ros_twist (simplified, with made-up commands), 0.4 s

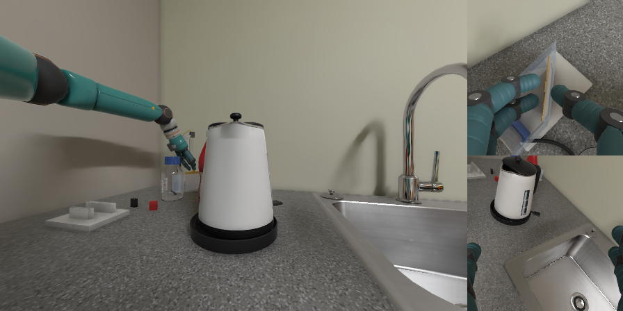R 404 -91 295, 27 87 -42, 93 -12 36, 126, tips 0 -75 146, 12 74 147, -12 74 147. L 510 674 105, 55 7 -83, -5 -99 -12, 11, tips 0 14 145, 12 -13 146, -12 -13 146. Base. Head 46 0. Camera 171 65 153, 70 72 0, 72 -70 0

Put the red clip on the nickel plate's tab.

right_twist: {linear: {x: 0.000, y: 0.000, z: 0.000}, angular: {x: 0.00, y: 0.00, z: 0.00}}
right_gripper: {position: 0.126}
right_thumb: {thumb_x: 0.000, thumb_y: 0.000, thumb_z: 0.000}
right_index: {index_x: 0.000, index_y: 0.000, index_z: 0.000}
right_middle: {middle_x: 0.000, middle_y: 0.000, middle_z: 0.000}
left_twist: {linear: {x: -0.103, y: -0.089, z: 0.147}, angular: {x: -0.02, y: -0.03, z: -0.24}}
left_gripper: {position: 0.024}
left_thumb: {thumb_x: 0.000, thumb_y: 0.018, thumb_z: 0.000}
left_index: {index_x: 0.000, index_y: -0.019, index_z: 0.001}
left_middle: {middle_x: 0.000, middle_y: -0.017, middle_z: 0.000}
cmd_vel: {linear: {x: 0.000, y: 0.000}, angular: {z: 0.000}}
head: {pan: 0.00, tilt: 0.00}
